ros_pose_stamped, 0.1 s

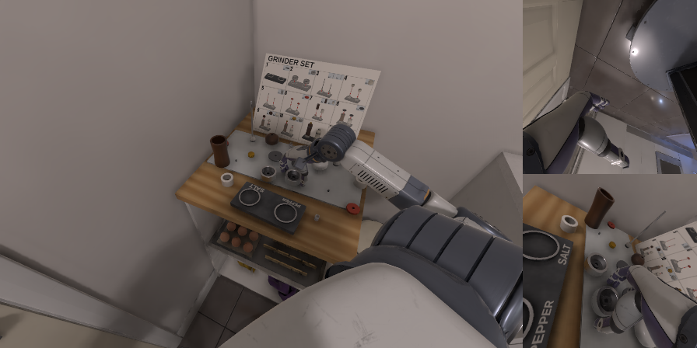R 436 -424 890, 0 0 -100, 100 0 0, 70, tips 15 4 125, 24 89 126, 7 89 125, -10 40 66, -21 39 60. L 118 216 583, -98 2 -21, -20 -46 87, 96, tips 15 12 123, 21 -106 124, 4 -106 125, -13 -107 122, -28 -104 102. Base. Head -37 47. Camera 114 -48 1413, 55 -41 -73, -60 -80 0
right_pose: {position: {x: 0.4357, y: -0.4238, z: 0.8898}, orientation: {x: -0.706, y: -0.708, z: -0.001, w: 0.002}}
right_gripper: {position: 0.0697}
right_thumb: {thumb_x: 0.0150, thumb_y: 0.0044, thumb_z: 0.1246}
right_index: {index_x: 0.0239, index_y: 0.0889, index_z: 0.1256}
right_middle: {middle_x: 0.0067, middle_y: 0.0892, middle_z: 0.1253}
right_ring: {ring_x: -0.0098, ring_y: 0.0401, ring_z: 0.0659}
right_little: {little_x: -0.0214, little_y: 0.0393, little_z: 0.0596}
left_pose: {position: {x: 0.1176, y: 0.2157, z: 0.5826}, orientation: {x: 0.659, y: -0.412, z: -0.542, w: 0.320}}
left_gripper: {position: 0.0960}
left_thumb: {thumb_x: 0.0150, thumb_y: 0.0120, thumb_z: 0.1231}
left_index: {index_x: 0.0211, index_y: -0.1056, index_z: 0.1242}
left_middle: {middle_x: 0.0040, middle_y: -0.1062, middle_z: 0.1253}
left_ring: {ring_x: -0.0126, ring_y: -0.1069, ring_z: 0.1215}
left_little: {little_x: -0.0282, little_y: -0.1044, little_z: 0.1022}
base: {forward: 0.0000, left: 0.0000, turn_left: 0.000}
head: {pan: -0.645, tilt: 0.820}

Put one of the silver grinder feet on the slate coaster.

right_pose: {position: {x: 0.4355, y: -0.4239, z: 0.8901}, orientation: {x: -0.707, y: -0.708, z: -0.001, w: 0.001}}
right_gripper: {position: 0.0647}
right_thumb: {thumb_x: 0.0150, thumb_y: 0.0084, thumb_z: 0.1246}
right_index: {index_x: 0.0239, index_y: 0.0849, index_z: 0.1256}
right_middle: {middle_x: 0.0067, middle_y: 0.0842, middle_z: 0.1253}
right_ring: {ring_x: -0.0098, ring_y: 0.0401, ring_z: 0.0662}
right_little: {little_x: -0.0210, little_y: 0.0393, little_z: 0.0590}
base: {forward: -0.0001, left: -0.0001, turn_left: 0.000}
